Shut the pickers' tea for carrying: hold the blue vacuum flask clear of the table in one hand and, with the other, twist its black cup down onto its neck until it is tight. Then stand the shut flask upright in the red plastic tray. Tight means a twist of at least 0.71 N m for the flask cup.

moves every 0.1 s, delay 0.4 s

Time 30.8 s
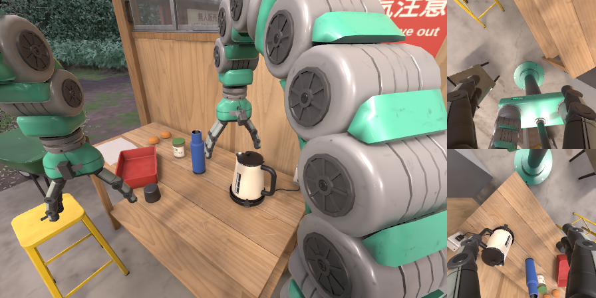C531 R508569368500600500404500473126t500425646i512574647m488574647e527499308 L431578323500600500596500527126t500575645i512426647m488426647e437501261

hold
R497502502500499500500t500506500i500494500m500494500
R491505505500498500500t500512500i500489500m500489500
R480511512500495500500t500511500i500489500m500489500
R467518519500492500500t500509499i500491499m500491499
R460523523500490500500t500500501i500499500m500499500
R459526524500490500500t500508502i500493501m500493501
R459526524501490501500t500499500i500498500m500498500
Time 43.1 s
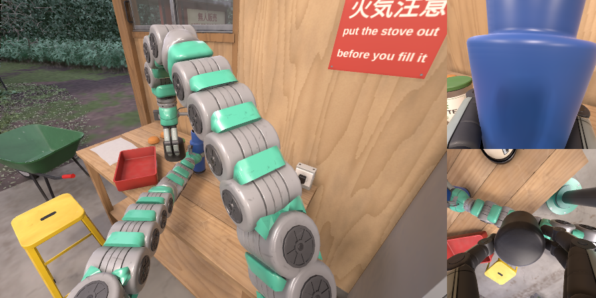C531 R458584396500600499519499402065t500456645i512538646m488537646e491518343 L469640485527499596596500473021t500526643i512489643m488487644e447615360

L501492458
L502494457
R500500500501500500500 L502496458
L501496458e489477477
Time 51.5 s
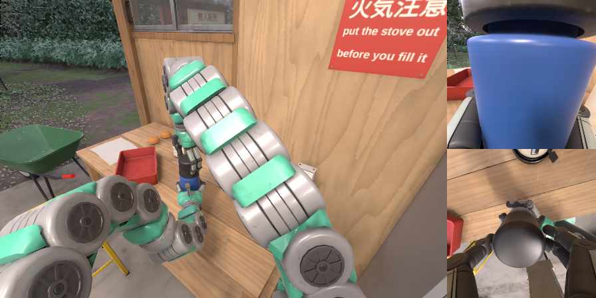C531 R469604396500600500566500425077t500450645i512544647m488544646e491524338 L466631408484500599599501516021t500526643i512488644m488488643e453576319

R500498500
R500491500
R502483500
R507470499
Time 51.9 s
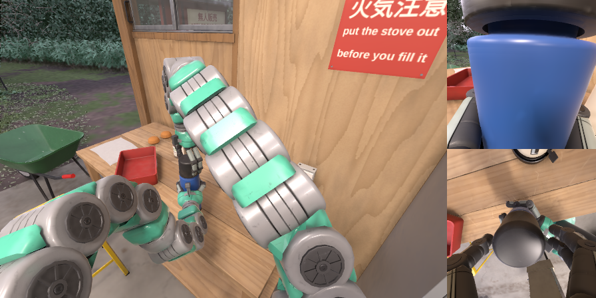C531 R468604396500600500566500425088t500447645i512552646m488552647e491524338 L466632408484500599599500516021t500526643i512488644m488488643e453576319

R514462499 L499498501
R526466499 L495496504
R537476499 L489493508
R543487497499500500500 L480489514
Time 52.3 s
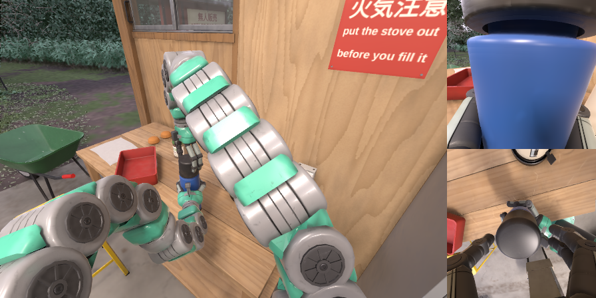C531 R470597396500600501566500425088t500447645i512552646m488552647e494521338 L466632408484500599599500516021t500526643i512488644m488488643e453576319

R545492496 L471485521499499499500
R542495497 L463484527
R535497498 L459484531499498500500e477492508
R525499499 L456487532e477495510
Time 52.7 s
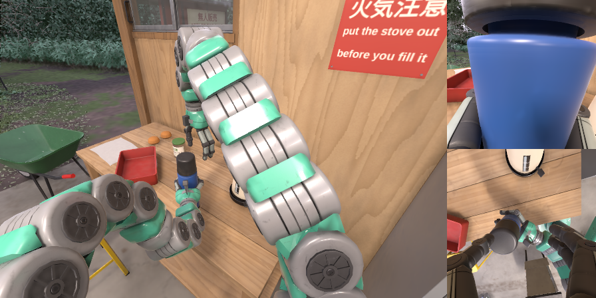C531 R482586396500600501566500425088t500447645i512552646m488552647e500516336 L463630410484500599599500516021t500526643i512488644m488488643e452576320

R514499499 L455488532499499500500e476497510
R506499500 L455491532499499500500e475500511
L455493532e476503512
R500500500 L455494532498499499500e478505513
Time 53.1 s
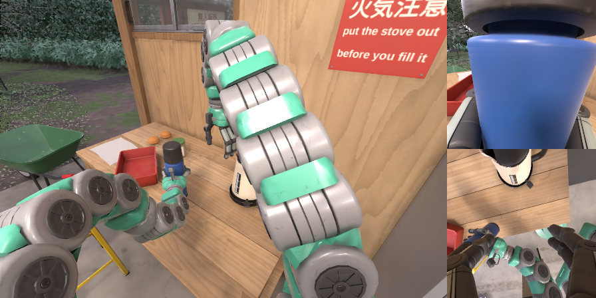C531 R499584394500600500566500425088t500447645i512552646m488552647e511511332 L445623424481500598598500519021t500526643i512488644m488488643e440572323

L455494532e479507514
L455495532499499500500e482510516
L454497532499498500500t500481494i500510497m500509498e484512517
L454498532e486514519
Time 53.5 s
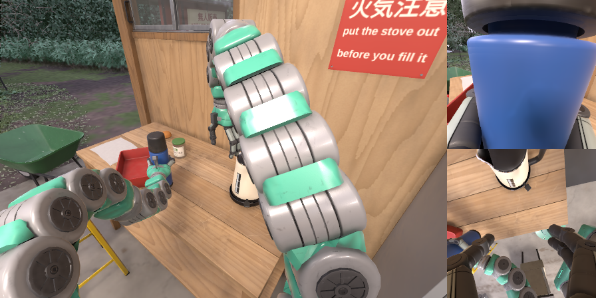C531 R501584394500600500566500425088t500447645i512552646m488552647e511511332 L425621439480500598598500520021t500526643i512488644m488488643e429574329

L455499532e486516520
L454500532499499500500e487520522
L456499531499498500500e488521522
L462501527e489521520
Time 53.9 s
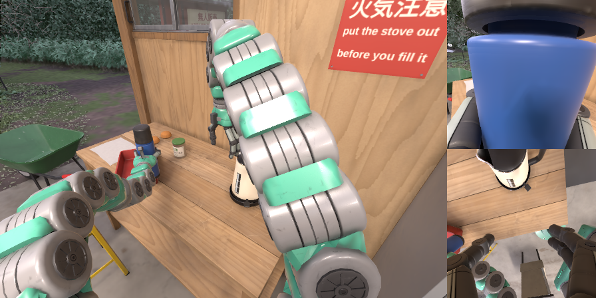C531 R501584394500600500566500425088t500447645i512552646m488552647e511511332 L406619453478500597597500522021t500526643i512488644m488488643e422580336

L470501521e490519516
L479500514e492514511
L489500508e495508507
L496499504e498503504
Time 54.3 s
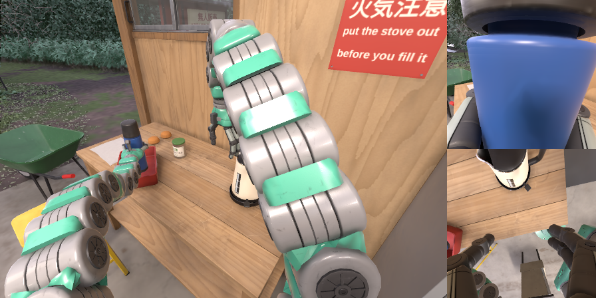C531 R501584394500600500566500425088t500447645i512552646m488552647e511511332 L388620467477500597597501523021t500526643i512488644m488488644e416589345

Le499500502
hold
hold
hold
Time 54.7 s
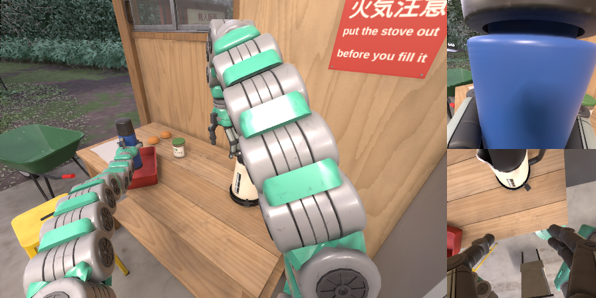C531 R501584394500600500566500425088t500447645i512552646m488552647e511511332 L382621471476501597597501524021t500526643i512488644m488488644e414594348

L500499500
L500504500
L500511500
L500521500
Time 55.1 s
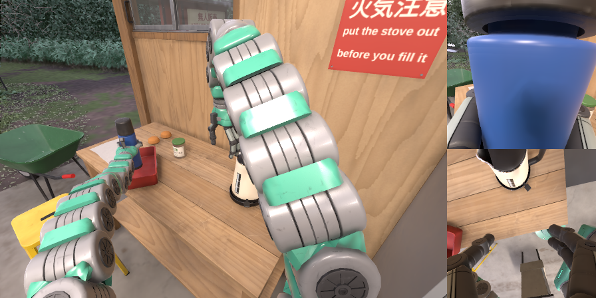C531 R501584394500600500566500425088t500447645i512552646m488552647e511511332 L382621471476500597597500524021t500526643i512488644m488488644e414594348

L500529500
L500531500
L500530500
L500523499
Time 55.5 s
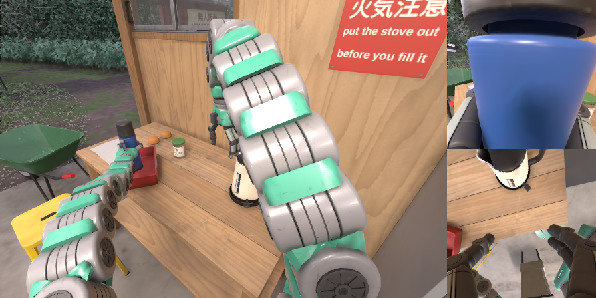C531 R501584394500600500566500425088t500447645i512552646m488552647e511511332 L382626471476500597597500524021t500526643i512488644m488488644e414597349

L499516499
L499510500
L500506500
L500503500
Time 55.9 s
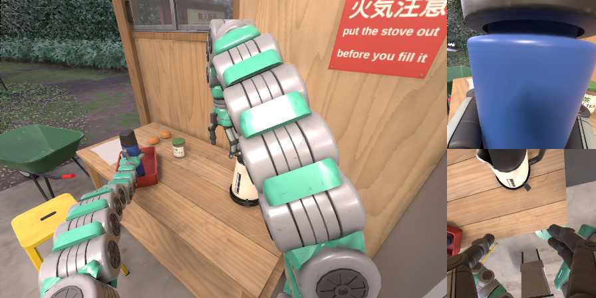C531 R501584394500600500566500425088t500447645i512552646m488552647e511511332 L382639471476501597597500524021t500526643i512488644m488488644e414607351

hold
hold
hold
L500501500500500500500t500490498i500505499m500505499
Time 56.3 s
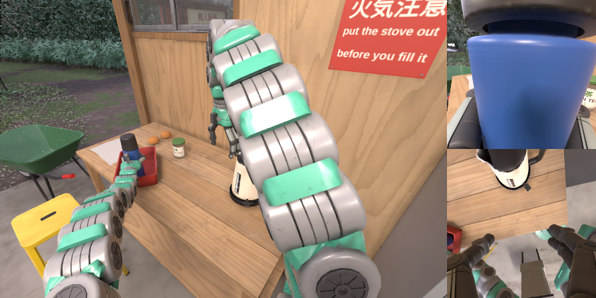C531 R501584394500600500566500425088t500447645i512552646m488552647e511511332 L382642471476500597597500524021t500526643i512488644m488488644e414609351

Lt500501500i500501500m500501500
Li500499500m500499500
Lt500500499i500499500m500499500
Lt500500499i500498500m500498500
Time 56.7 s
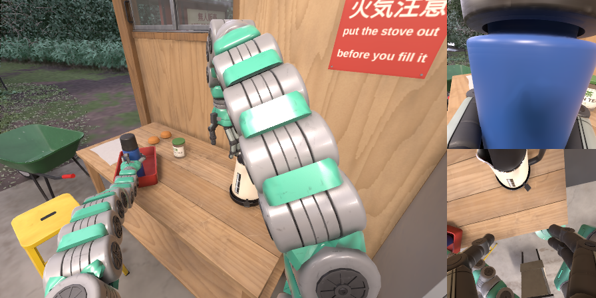C531 R501584394500600500566500425088t500447645i512552646m488552647e511511332 L382642471476500597597500524021t500526643i512488644m488488644e414609351

Lt500501500i500498500m500498500
Lt500508501i500485501m500484501
Lt500517502i500476502m500475502
Lt500525501i500469501m500465500
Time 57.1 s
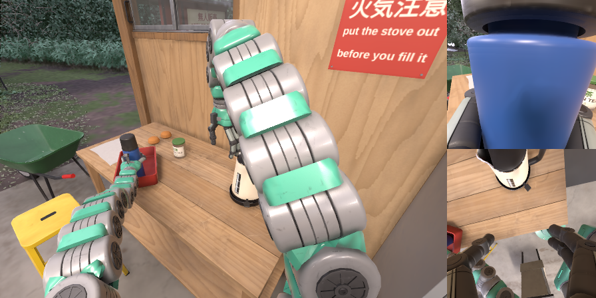C531 R501584394500600500566500425088t500447645i512552646m488552647e511511332 L382642471476500597597500524028t500530643i512485644m488485644e414609351

Lt500522501i500474501m500475501
Lt500516500i500480500m500481500
Lt500512500i500485500m500487501
Lt500507500
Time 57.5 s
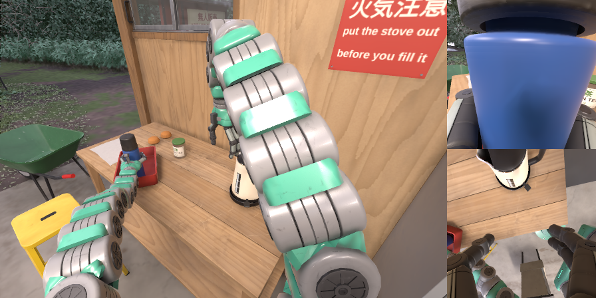C531 R501584394500600500566500425088t500447645i512552646m488552647e511511332 L382642471476500597597500524056t500541645i512469646m488468646e414609351

Lt500502500
Lt500499500
Lt500497500
hold
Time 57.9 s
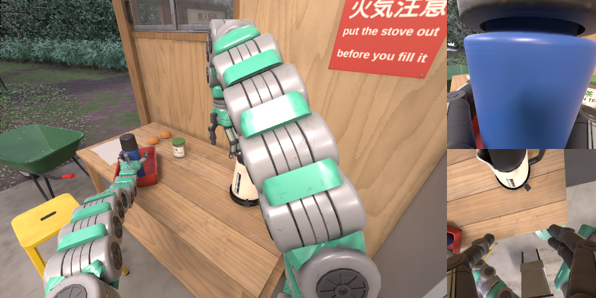C531 R501584394500600500566500425088t500447645i512552646m488552647e511511332 L382642471476500597597500524105t500564645i512442647m488441647e414609351

hold
L501500497
L503500491
L505498480
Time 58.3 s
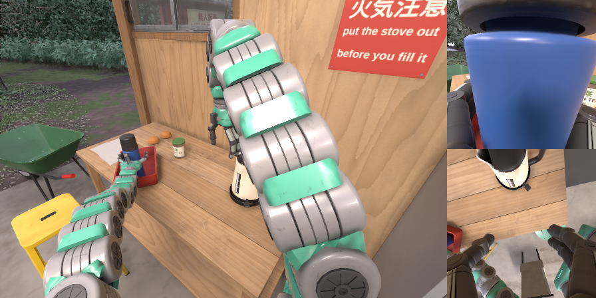C531 R501584394500600500566500425088t500447645i512552646m488552647e511511332 L382642471476500597597500524104t500561645i512441647m488440647e414609351

L507495467
L511492459
L513489456500500500500
L512485456
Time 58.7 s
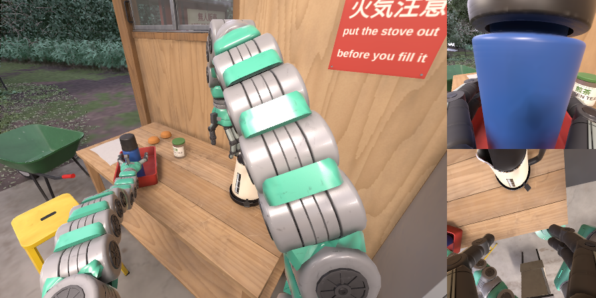C531 R501584394500600500566500425088t500447645i512552646m488552647e511511332 L383642466476500597597500524104t500561645i512441647m488440647e414606349

L512481457
L510479459
L510477461
L508478468
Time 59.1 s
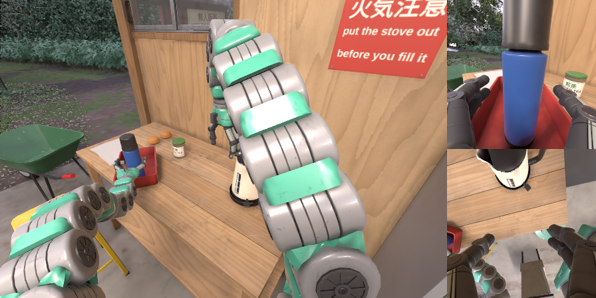C531 R501584394500600500566500425088t500447645i512552646m488552647e511511332 L387637448475500597597500525104t500561645i512441647m488440647e409592336

L505483479
L503490489
hold
hold
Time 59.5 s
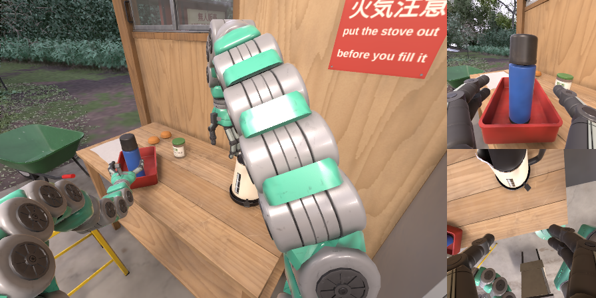C531 R501584394500600500566500425088t500447645i512552646m488552647e511511332 L391628431475500597597500525104t500561645i512441647m488440647e404579323

hold
hold
hold
hold
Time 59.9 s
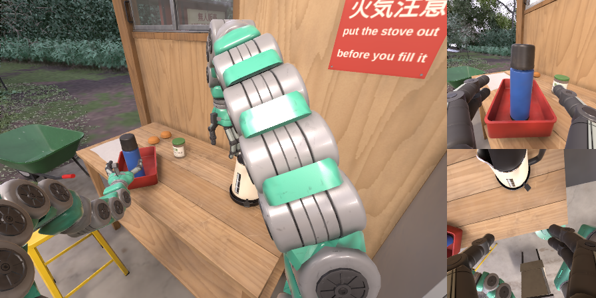C531 R501584394500600500566500425088t500447645i512552646m488552647e511511332 L392626428476500597597500524104t500561645i512441647m488440647e403577321

hold
hold
hold
hold
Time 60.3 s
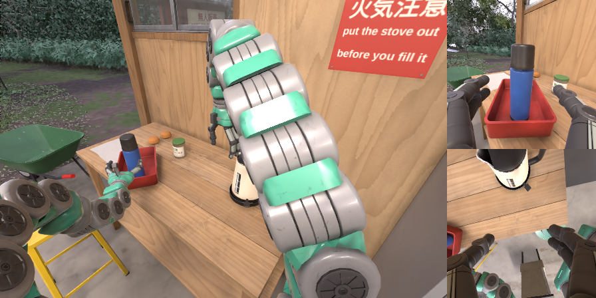C531 R501584394500600500566500425088t500447645i512552646m488552647e511511332 L392626428476500597597500524104t500561645i512441647m488440647e403577321

hold
hold
hold
hold
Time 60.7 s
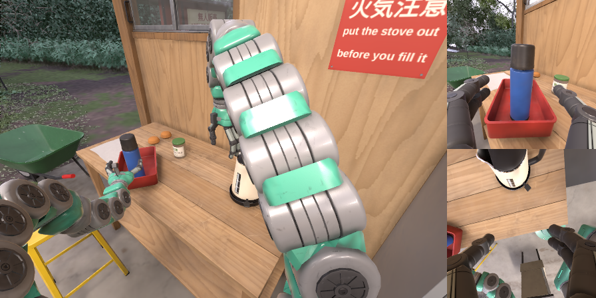C531 R501584394500600500566500425088t500447645i512552646m488552647e511511332 L392626428476500597597500524104t500561645i512441647m488440647e403577321

hold
hold
hold
hold
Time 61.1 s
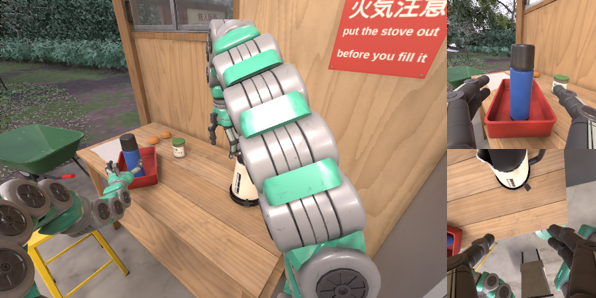C531 R501584394500600500566500425088t500447645i512552646m488552647e511511332 L392626428476500597597500524104t500561645i512441647m488440647e403577321

done
